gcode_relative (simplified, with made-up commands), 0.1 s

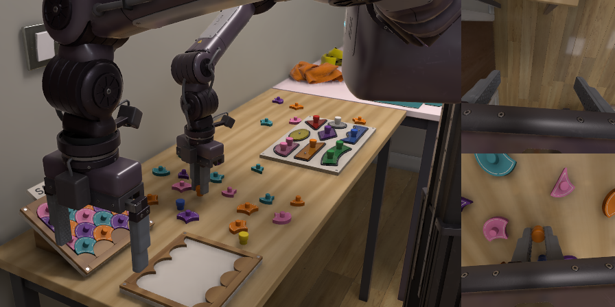R 427 -155 31, 0 0 -100, -80 60 0, 18. L 464 410 234, 0 0 -100, -93 36 0, 110. Base. Camera 251 950 609, 9 -91 -40, -99 -10 1

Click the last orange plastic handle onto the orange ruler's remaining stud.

T1 G91 G1 X-6.1 Y-6.9 Z13.1 A0.0 B0.0 C0.0 S0.0
T2 G91 G1 X0.2 Y0.3 Z-0.2
